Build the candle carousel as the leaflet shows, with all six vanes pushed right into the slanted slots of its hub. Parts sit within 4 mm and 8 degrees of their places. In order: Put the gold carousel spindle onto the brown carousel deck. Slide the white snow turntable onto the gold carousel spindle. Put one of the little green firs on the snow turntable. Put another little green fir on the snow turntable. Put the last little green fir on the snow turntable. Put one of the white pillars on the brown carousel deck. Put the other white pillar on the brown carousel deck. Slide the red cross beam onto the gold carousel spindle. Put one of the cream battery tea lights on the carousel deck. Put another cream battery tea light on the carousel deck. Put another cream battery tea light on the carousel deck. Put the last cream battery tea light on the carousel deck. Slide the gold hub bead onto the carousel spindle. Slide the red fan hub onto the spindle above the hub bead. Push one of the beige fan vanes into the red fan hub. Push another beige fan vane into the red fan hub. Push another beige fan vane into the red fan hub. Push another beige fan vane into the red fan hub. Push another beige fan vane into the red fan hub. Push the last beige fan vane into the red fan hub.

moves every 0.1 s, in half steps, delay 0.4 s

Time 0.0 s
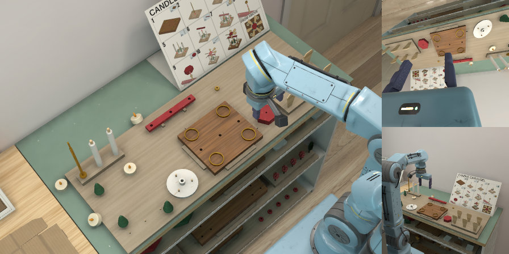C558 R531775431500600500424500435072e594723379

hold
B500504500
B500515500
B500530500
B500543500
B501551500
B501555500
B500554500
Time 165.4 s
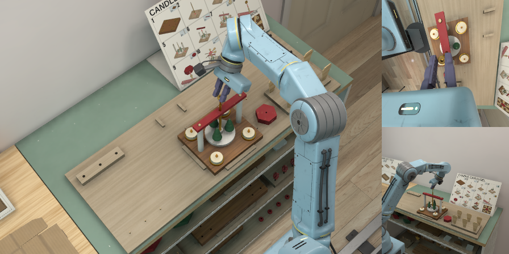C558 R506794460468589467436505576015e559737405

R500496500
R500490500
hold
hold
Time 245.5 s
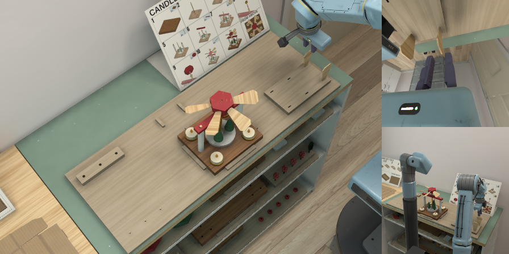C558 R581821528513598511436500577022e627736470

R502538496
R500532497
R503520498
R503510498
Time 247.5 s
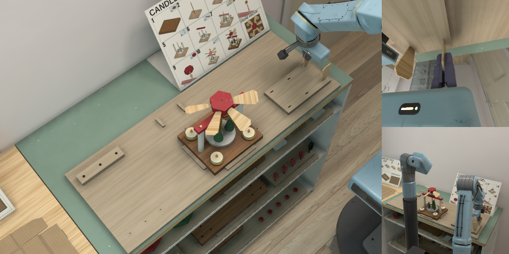C558 R582833526514598511436501577002e623739471

R413462446438514505500
R409462442435514505500
R406460441434514506500
R406458441434516506500
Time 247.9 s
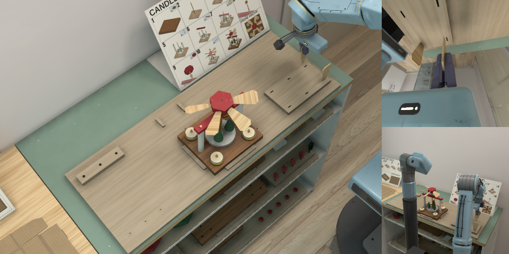C558 R576822522512599496439510578002e625738471

R405456443432516504500
R405456443431516506500
R403456444432516507500
R407452446434516506500
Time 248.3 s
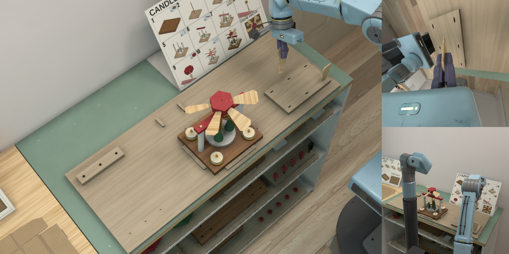C558 R556813510506586450446545571002e615748483

R407450449434516506500
R413456451438514505500
R437472455457510503500
R463490463477506503500
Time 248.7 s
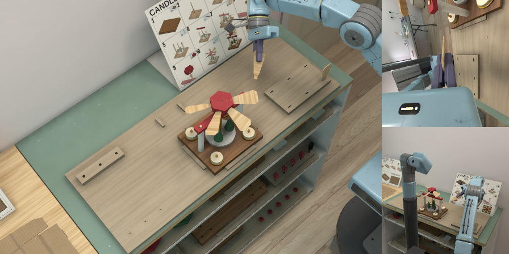C558 R535803498495553415451573548002e605763493

R484498479490504500500
R495502494497502500500
hold
hold
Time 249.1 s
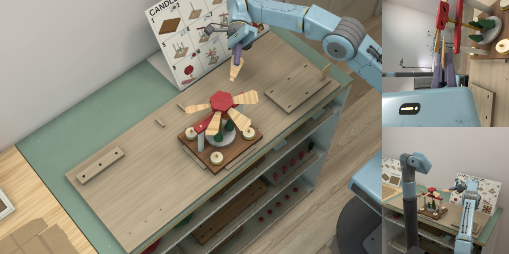C558 R519795488486518403452585523002e596776495

R493502485
R488504471499500498500
R487504464
R489504470497500500500
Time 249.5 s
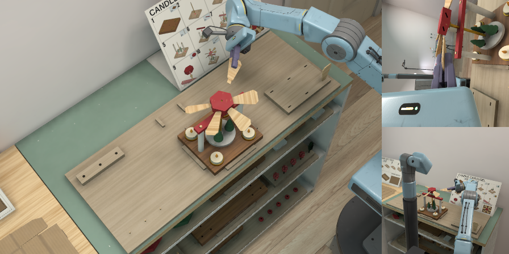C558 R518795486485515402452585521002e595776494

R494502482
hold
R500500500
hold
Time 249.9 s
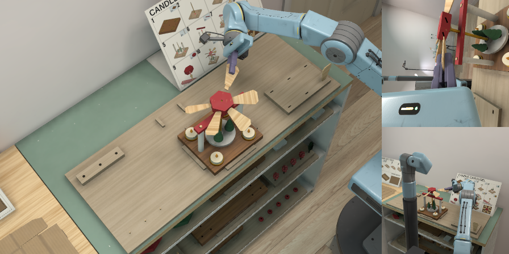C558 R516796481485515402453586521002e594775490

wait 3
R500498497
R500496497503502500500
R499496496
R499498496
R498500494
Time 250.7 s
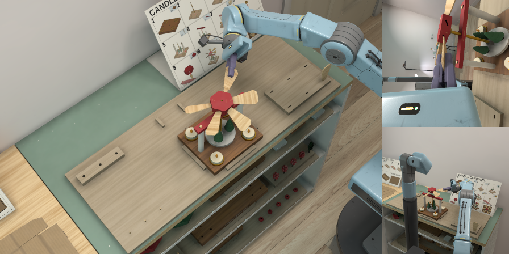C558 R515796479485514402452586520002e593774489

R499500493
R499500493
R498500494
R498502494
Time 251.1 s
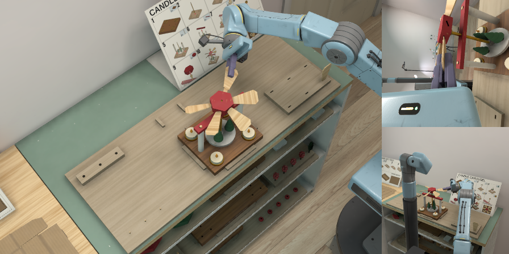C558 R515795478484515403452585521002e594773488

R498502494
hold
hold
R500500500
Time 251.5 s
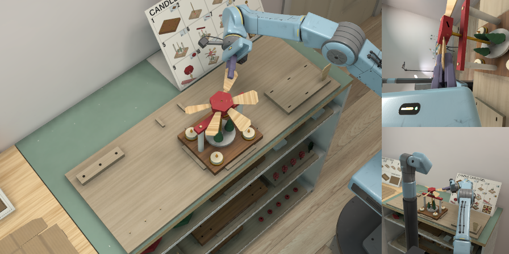C558 R515795477484515403453585521002e593773487

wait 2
R499498496501502502500
R498498491504502502500
R497498490504502502500
R497500490
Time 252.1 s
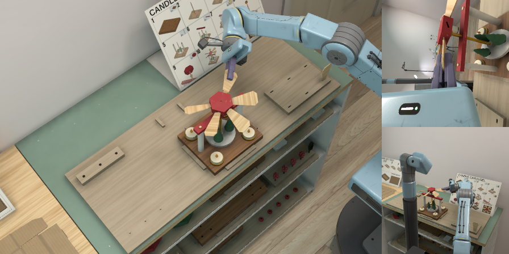C558 R515795476484515403452585521002e593772487

R497500490
R498500491
R499500496
hold
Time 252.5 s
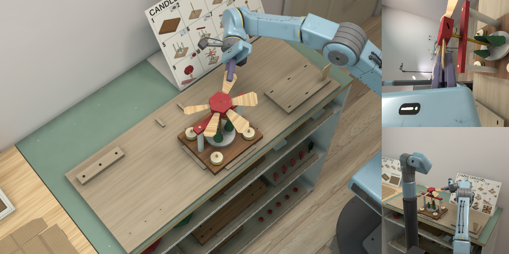C558 R514795474482517403452584524002e593771485

hold
hold
R500502500
hold
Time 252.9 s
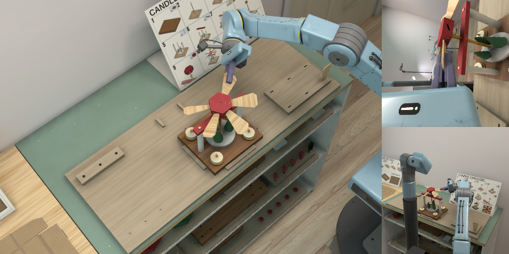C558 R514795473482517403452584524002e593770484

R498504504497500500500
R497504510494500499500
R497504512493500498500
R497504510492500499500
R497504510492500499500
R499504508494500499500
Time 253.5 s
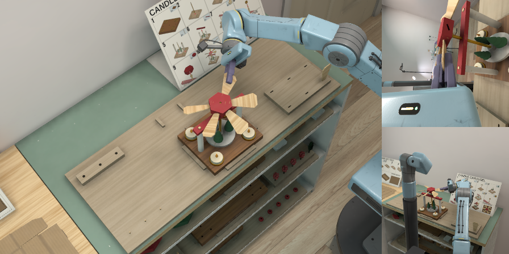C558 R514796473482516403452585523002e593771484

R504502505496506501500
R507500499497514500500
R514500495500524500500
R517500492500530500500
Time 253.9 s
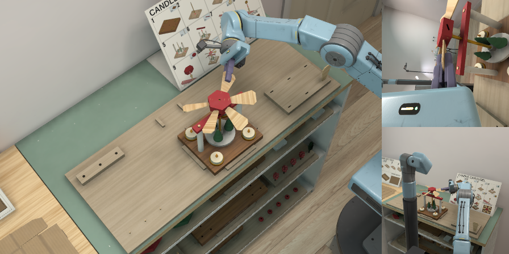C558 R513796475482511402452586519002e592774487

R520500487500538500500
R522500486500544500500
R525498480500550500500
R523500477500554500500
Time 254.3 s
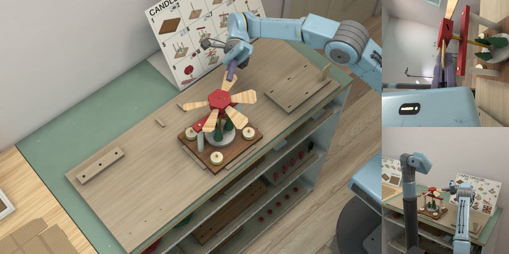C558 R515797476472508404454587521002e596767484

R522500473500558500500
R518500471500558500500
R516500472500554500500
R512500476498544501500
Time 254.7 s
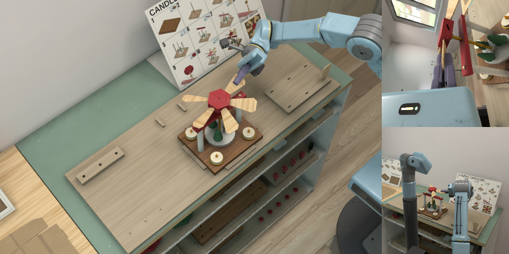C558 R520797472443508418464587534002e606751473

R508500481498534501500
R502500486500524500500
R501500489500516500500
hold
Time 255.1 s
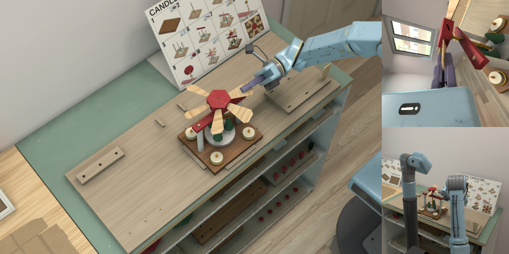C558 R524797466414509449481587547002e618738458

hold
hold
hold
hold
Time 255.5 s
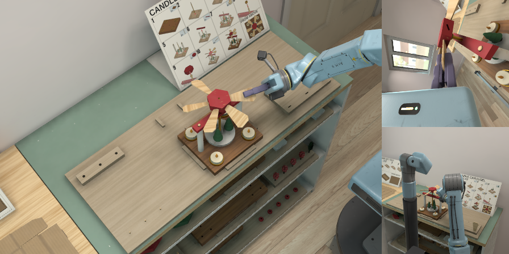C558 R525797463406509467491587549002e624735451

R501498502500498497500
R500496503504496495500
R496496501502498493500
R492496499501500494500
R490496497501500494500
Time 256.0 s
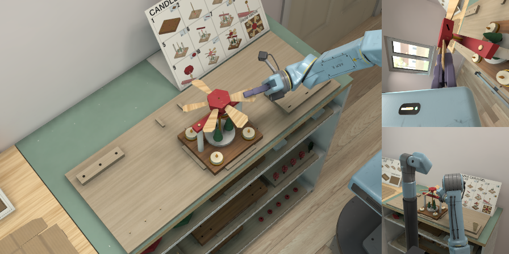C558 R525797463406509468491587549002e624735451

R492496499501500494500
R490496497502500496500
R490496497500500497500
hold
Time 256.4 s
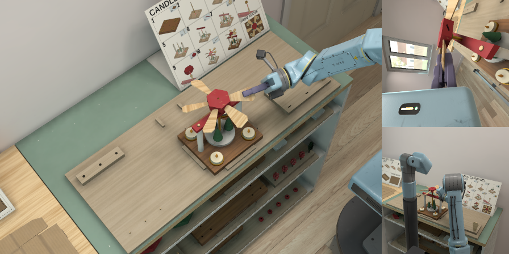C558 R524797463407513467494586550002e625734451

hold
hold
hold
R500500500
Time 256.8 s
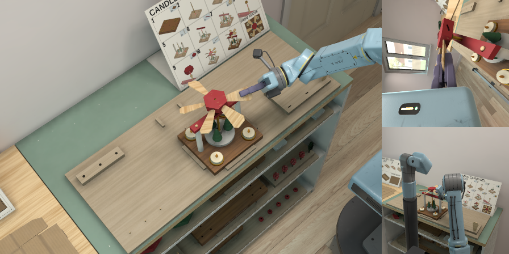C558 R522796463407517467497586551002e625734451

R500502500
R503504500500500503500
R507504502499500506500
R510504503498500507500
